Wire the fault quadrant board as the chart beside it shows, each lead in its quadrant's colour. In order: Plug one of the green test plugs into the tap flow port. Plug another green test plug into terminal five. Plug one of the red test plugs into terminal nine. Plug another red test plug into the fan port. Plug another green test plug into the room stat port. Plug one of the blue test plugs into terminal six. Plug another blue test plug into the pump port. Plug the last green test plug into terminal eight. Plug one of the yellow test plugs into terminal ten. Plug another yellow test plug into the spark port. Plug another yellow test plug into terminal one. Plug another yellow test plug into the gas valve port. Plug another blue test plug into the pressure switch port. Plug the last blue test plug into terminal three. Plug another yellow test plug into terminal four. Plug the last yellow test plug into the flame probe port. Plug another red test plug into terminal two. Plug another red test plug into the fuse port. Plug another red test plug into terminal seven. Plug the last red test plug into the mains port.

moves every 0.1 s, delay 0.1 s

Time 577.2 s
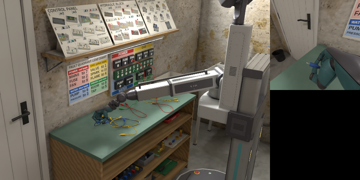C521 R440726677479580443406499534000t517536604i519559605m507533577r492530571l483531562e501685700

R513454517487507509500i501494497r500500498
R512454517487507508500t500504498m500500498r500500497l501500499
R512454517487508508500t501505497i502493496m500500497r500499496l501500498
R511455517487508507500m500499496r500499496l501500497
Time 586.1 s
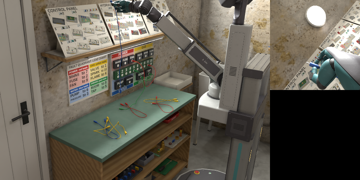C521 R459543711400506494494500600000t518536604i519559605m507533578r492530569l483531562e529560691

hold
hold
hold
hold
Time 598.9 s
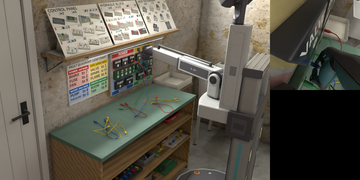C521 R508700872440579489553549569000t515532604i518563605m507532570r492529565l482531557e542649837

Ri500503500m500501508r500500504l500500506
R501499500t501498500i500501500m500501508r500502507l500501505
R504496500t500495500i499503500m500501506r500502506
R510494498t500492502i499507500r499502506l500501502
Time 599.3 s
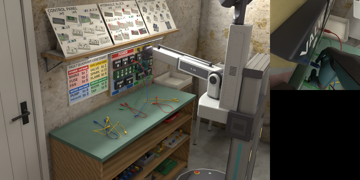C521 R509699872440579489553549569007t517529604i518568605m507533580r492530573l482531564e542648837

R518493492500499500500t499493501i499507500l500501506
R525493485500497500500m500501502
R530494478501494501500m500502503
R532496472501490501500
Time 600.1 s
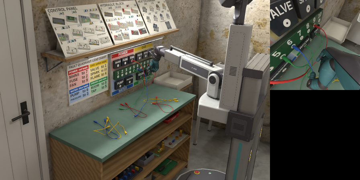C521 R529697852443579477533547582020t516521605i517575605m507536587r491532579l482532570e565647821

R509511460502481502500
R504513460502481503500
R500516460503482503500
R496518459504482503500
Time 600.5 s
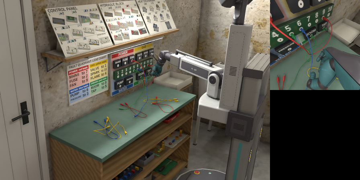C521 R533701834448578466508544589020t516521605i517575605m507536587r491532579l482532570e574652807

R491520460504482503500
R488521462504482503500
R486523464504482504500
R484525463504482504500
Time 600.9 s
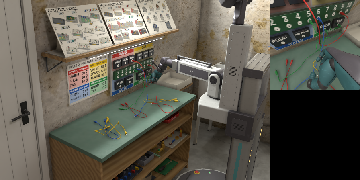C521 R529710817455579459482537591020t516521605i517575605m507536587r491532579l482532570e577660795

R482526464505483504500
R480527464505483504500
R480528465505483505500
R480528466506483505500
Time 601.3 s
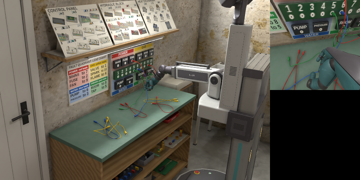C521 R522721801461580454457529586020t516521605i517575605m507536587r491532579l482532570e574670785

R480528466507483505500
R481528465507483504500
R482528464507483504500
R483527464507484505500
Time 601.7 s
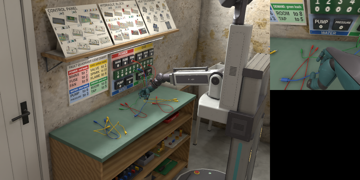C521 R514733786468583454435517574020t516521605i517575605m507536587r491532579l482532570e570681776

R485525463507485505500
R488523464507486504500
R492518471506488503500
R495512480503492502500
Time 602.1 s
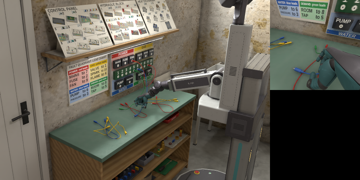C521 R509744770473586456420505560020t516521605i517575605m507536587r491532579l482532570e566691766

R497505491501496501500
hold
R500500501
hold
B500497500
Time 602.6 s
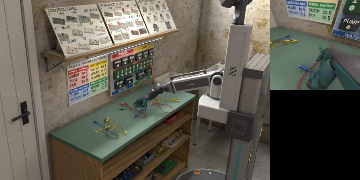C521 R508746766474587457417503555020t516521605i517575605m507536587r491532579l482532570e565694763

B499487500
B497473500
B496462500
B496459500
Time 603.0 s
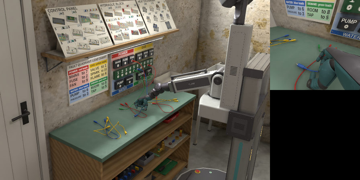C521 R511746770474587457417503555020t516521605i517575605m507536587r491532579l482532570e569694768

B497467500
B498481500
hold
hold
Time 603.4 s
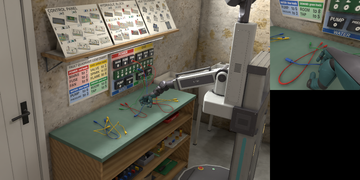C521 R520746782474586456417503555020t516521605i517575605m507536587r491532579l482532570e577694778

hold
hold
R493500492500501500500
R486500481500502500500
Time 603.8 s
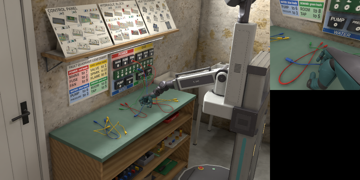C521 R520746781474586457417503555020t516521605i517575605m507536587r491532579l482532570e577694778

R479500470500503500500
R476500466500504500500
R478500471500504500500
R484499480
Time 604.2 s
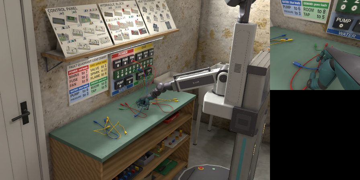C521 R512746770473587458419503559020t516521605i517575605m507536587r491532579l482532570e571694768

R492499490500501501500
hold
hold
hold
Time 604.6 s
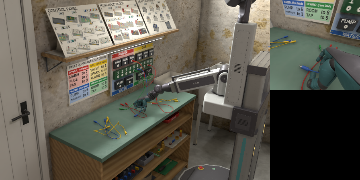C521 R508746764471587459420502561020t516521605i517575605m507536587r491532579l482532570e568694763

hold
R496508496t500501499i500498500
R492515490t501505499i501495500
R489518487500501499500
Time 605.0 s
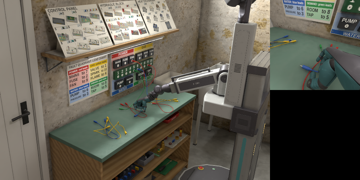C521 R507748763471586459420502561019t516522605i517574605m507536587r491532579l482532570e567695762

R490517488t501504500i501495500
R492514491t500503500i500495500
R495511494t500502500i500495500
R497508498t500502500i500495500
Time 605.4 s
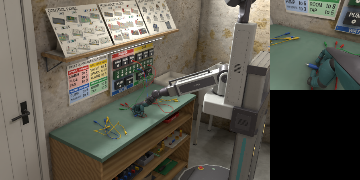C521 R503754758472587459421503561010t517527604i518568605m507536587r491532579l482532570e563701758

R499507500t501502500i501495499
R500507500t501503500i501495500
Rt500503500i500496500
Rt499504500i500496500
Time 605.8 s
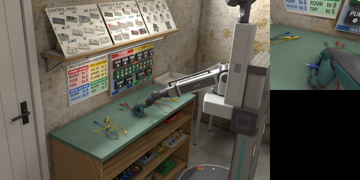C521 R502756758471587459421502561004t519529604i519561603m507536586r491532579l482532570e562703758

Rt499504500i500496500
R500504500t499504500
R499503500t499499501i501496500
Rt499503499i501497499
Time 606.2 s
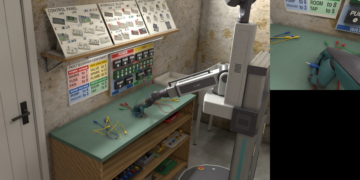C521 R503756758471587459421503561000t519532604i519557603m507536586r491532579l482532570e562703758

Rt500511495i502491494m500499497r501499496l501500498
R500502500t501518491i503486489m500498496l501499496
Rt501519490i503483488m500498496r500499496
Rt501519490i503483488m500498496r500499496l501499496
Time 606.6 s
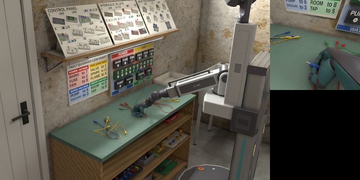C521 R502756758472587459421503561000t519535603i520556603m507535583r492531576l483532567e562703757

Rm500498496r500499496l501500496
Rt501518489i504483487m500499496r500499496l501500496
Rt501519488i504482486m500499496r500499496l501500496
Rm500499496r500499496l501500496
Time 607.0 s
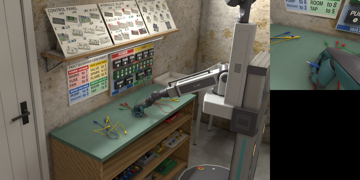C521 R503756758471587459421503561000t519536604i519556603m507533578r492530572l483531562e562703757

Rm500499496r500499496
Rm500499496r500499496l500500497
Rm500500496r500500496
Rr500500496
R499501501t501516490i504484488m500500497r500500496
R499497501t500513492i503486491m500501498
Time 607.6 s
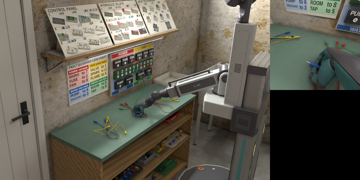C521 R503756758471587459421503561000t519536604i519556603m507532572r492529566l483531557e562703757

R500491501t500511494i503488493
R500482502500501500500t500508495i502491494m500500499
R500475503500504500500t499504497i501494496
R500473506501508500500t499503498i501494497m500500501l500500502
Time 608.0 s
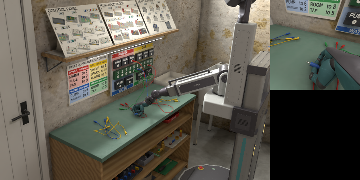C521 R502752758471587459421503562000t519536605i519557604m507533570r492529565l483531556e563700757

R499474510502512500500i501494497m500500503r500501500l500500503
R497478515503516500500m500500504l500500504
R496482520503518500500t500504497i502493496
R496485523504519500500t500505497i502492496m500500501l501500501
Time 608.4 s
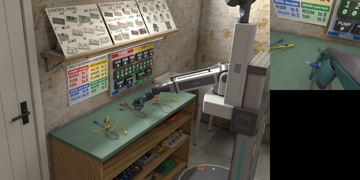C521 R502741762465588467432501574000t518535605i519558605m507532572r492529566l483531558e563691754

R496487524504520500500t500506496i501492495m500500498r500500497l501500500
R495489526504520500500i501492495l501500499
R495490528504519500500i501492495m500500498
R495491528504519500500m500500498
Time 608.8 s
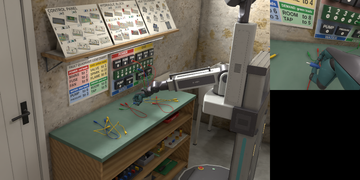C521 R500736772458589482455498589000t518535605i519558604m507532572r492529565l483531558e560686753

R494491528504520500500
R494491529504520500500t501506496
R494492529503519499500
R494493528503519499500
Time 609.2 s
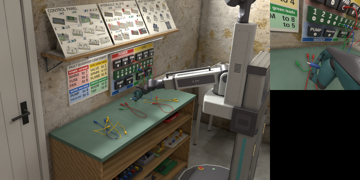C521 R498731784455589498481493598000t518535605i519557604m507532570r492529565l483531557e552684753

R493493528504519500500
R493493528504519500500
R493493528503520499500
R492494527503520499500
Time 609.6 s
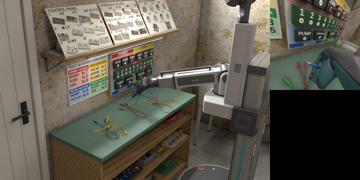C521 R495728796457589514508488599000t518535605i519557604m507532570r492529565l483531557e542683756

R491494526504519499500
R489494526504519499500
R488494526503519499500
R486495524503518500500
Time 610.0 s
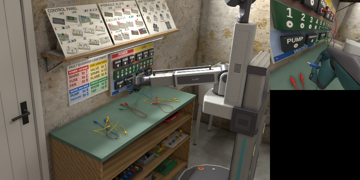C521 R492725807464589529535484592000t518535605i519557604m507532570r492529565l483531557e527682761

R483496523503517500500t500505497i501493496
R480498522503514499500t500503498i501495498m500500502r499500499l501500502
R479499521502509499500m500501504r499500501l501500503
R482500516501504500500m500501505r499500502l500500504
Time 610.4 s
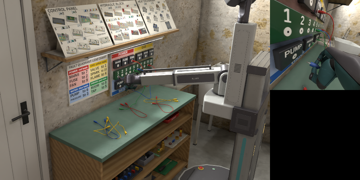C521 R485723817473587541556480580000t518535605i519558604m507532570r492529565l483531557e510682767

R487500511m500501504r500500502l500500504
R494500506m500500503r500500501l501500504
Ri501494497m500500502r500500501
Rm500500502
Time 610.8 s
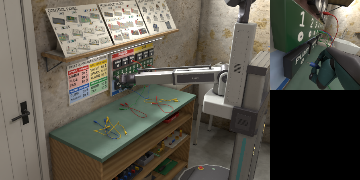C521 R479723822475587542559479578000t518535605i519558605m507533575r492529568l483531561e502683772

hold
R500500501l500501502
R497500503499501499500
R494501505497501497500
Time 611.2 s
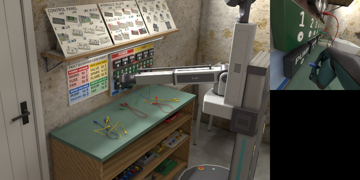C521 R479723822475587542559479578000t518535605i519558605m507533577r492529570l483531562e502683772

R493501506497501497500
R495500505
R496500504
R497500504
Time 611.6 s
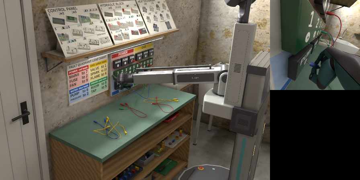C521 R477724824478589540560479578000t518535605i519558605m507533577r492529570l482531563e498682774

R498500503
Ri501494496
Ri501493496m500500499l501500500
Rt501504497m500500498r500500497l501500499
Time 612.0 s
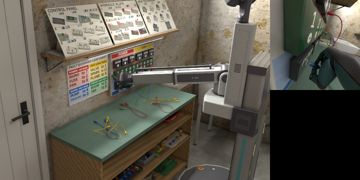C521 R476724824478589540560480578000t517535605i519558605m507533577r492529570l482531563e497682775

Rt501505497i502492495m500500497r500500496l501500497
R500500500t501506497m500499496l501500497
R502500499m500499496r500500496l501500497
R502499498m500500496r500500496
